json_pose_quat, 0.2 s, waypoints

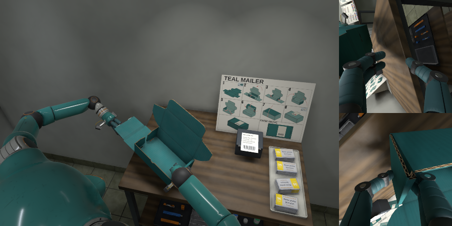R 472 -110 877, 46 42 -78, -1 88 47, 4, tips 0 -10 145, 12 10 147, -12 11 146. L 487 268 861, 4 -87 -50, 13 50 -86, 40, tips 0 29 146, 12 -27 147, -12 -28 146. Base. Camera -24 -545 1791, 55 52 -65, 66 -75 -6
{"right": {"position": [0.472, -0.110, 0.877], "rotation": [0.231, 0.053, 0.942, 0.239], "gripper": 0.004, "thumb": [0.000, -0.010, 0.145], "index": [0.012, 0.010, 0.147], "middle": [-0.012, 0.011, 0.146]}, "left": {"position": [0.487, 0.268, 0.861], "rotation": [0.049, 0.049, 0.864, -0.499], "gripper": 0.040, "thumb": [0.000, 0.029, 0.146], "index": [0.012, -0.027, 0.147], "middle": [-0.012, -0.028, 0.146]}, "base": [0.000, 0.000, 0.000]}

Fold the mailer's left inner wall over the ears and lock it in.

{"right": {"position": [0.472, -0.111, 0.875], "rotation": [0.230, 0.052, 0.944, 0.229], "gripper": 0.000, "thumb": [0.000, 0.011, 0.134], "index": [0.012, -0.011, 0.136], "middle": [-0.012, -0.009, 0.137]}, "left": {"position": [0.486, 0.240, 0.851], "rotation": [0.049, 0.048, 0.863, -0.500]}}
